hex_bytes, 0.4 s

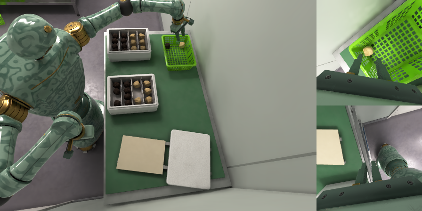R -248 762 169, 1 100 0, -99 1 -13, 14. L 221 812 867, 32 95 0, -64 22 -74, 39. Base. Camera 921, 8 91 41, 100 -9 0

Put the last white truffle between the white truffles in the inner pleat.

800800800800800800DF67F87F695A8008008008F7800800800
